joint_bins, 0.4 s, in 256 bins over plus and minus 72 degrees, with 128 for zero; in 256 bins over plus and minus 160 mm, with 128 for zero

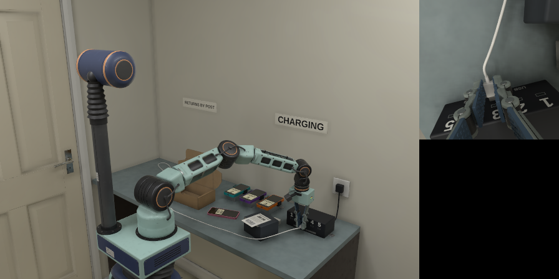R joints -1 78 -53 50 60 67 -40, 696 -206 57, 10 1 -100, -1 100 1, 15. Torso joints 451. Base. Camera -721 -988 938, 69 66 -29, 69 -73 -1

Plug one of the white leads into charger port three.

131 131 129 119 128 130 132 0 128 128 128 128
